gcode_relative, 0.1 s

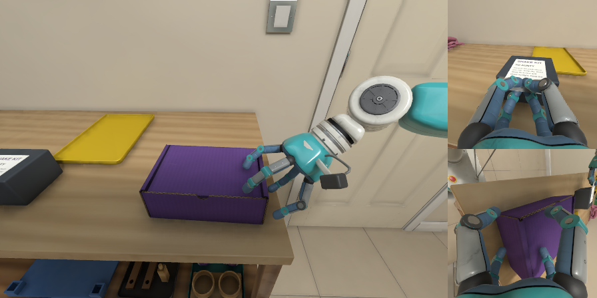R 404 -72 73, -8 69 -72, 84 44 33, 92, tips 0 -52 123, 52 0 123, 0 53 123, -52 0 123. L 395 486 77, 98 16 -11, 19 -69 70, 0, tips 0 7 122, 7 0 122, 0 -7 123, -6 0 123. Base. Head 0 36. Camera 164 0 334, 81 0 -58, 0 -100 0

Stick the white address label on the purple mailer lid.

T1 G91 G1 X1.4 Y-2.5 Z12.7 A-1.5 B-0.2 C0.3 S85.9
T1 M100 (thumb) 0.0 2.0 0.0
T1 M100 (index) -3.6 0.0 0.0
T1 M100 (middle) 0.0 -2.9 0.0
T1 M100 (ring) 3.2 0.0 0.0
T2 G91 G1 X-2.3 Y-5.8 Z12.4 A0.0 B0.0 C-1.3 S0.0
